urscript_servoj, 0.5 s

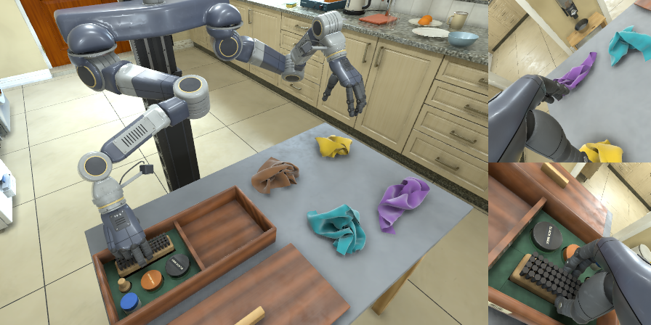R joints -33 81 103 101 -41 -70 -82, 517 -294 55, 0 0 -100, 100 3 0, 29, tips 14 22 124, 23 66 125, 6 67 125, -10 42 57, -22 42 52. L joints 71 67 -48 102 61 -96 10, 474 389 229, 0 0 -100, -100 0 0, 96, tips 15 12 123, 21 -106 124, 4 -106 125, -13 -107 122, -28 -104 102. Torso joints 537. Base. Camera 975 -264 654, -65 39 -65, 53 85 -3
servoj([-0.5827, 1.4145, 1.7987, 1.7616, -0.7142, -1.2281, -1.4283]) # right
rq_move(177) # right
set_thumb([0.014, 0.022, 0.124]) # right
set_index([0.023, 0.066, 0.125]) # right
set_middle([0.006, 0.067, 0.125]) # right
set_ring([-0.010, 0.042, 0.057]) # right
set_little([-0.022, 0.042, 0.052]) # right
servoj([1.2452, 1.1709, -0.8422, 1.7769, 1.0714, -1.6840, 0.1754]) # left
rq_move(0) # left
set_thumb([0.015, 0.012, 0.123]) # left
set_index([0.021, -0.106, 0.124]) # left
set_middle([0.004, -0.106, 0.125]) # left
set_ring([-0.013, -0.107, 0.122]) # left
set_little([-0.028, -0.104, 0.102]) # left
set_torso([0.537])
set_base([0.000, 0.000, 0.0000])

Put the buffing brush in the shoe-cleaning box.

servoj([-0.5780, 1.3974, 1.8103, 1.7495, -0.6963, -1.2196, -1.4322]) # right
rq_move(217) # right
set_thumb([0.017, 0.042, 0.119]) # right
set_index([0.022, 0.056, 0.122]) # right
set_middle([0.006, 0.057, 0.121]) # right
servoj([1.2419, 1.1722, -0.8435, 1.7749, 1.0699, -1.6836, 0.1771]) # left
set_base([0.000, 0.000, 0.0003])
